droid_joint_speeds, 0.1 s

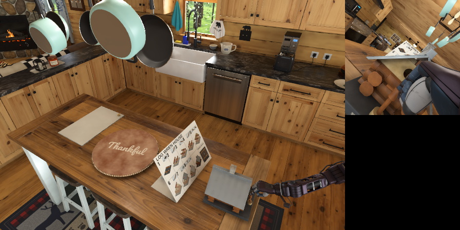R joints 11 18 -25 89 -36 -42 63, 565 -183 1020, 53 -12 -84, 82 -20 54, 0, tips 18 37 68, 13 48 107, 6 36 63, -8 34 55, -19 32 50. Torso joints 914. Base. Camera 928 557 2043, 7 -81 -58, -100 -7 -1

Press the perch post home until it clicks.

[0.00, -0.02, 0.01, -0.05, -0.05, 0.03, 0.03, 1.00, 0.000, 0.000, 0.000, 0.011, -0.017, -0.001, 0.000, 0.000, 0.000, 0.000, 0.000, 0.000, 0.000, 0.000, 0.000, -0.001, 0.000, 0.000, 0.00]
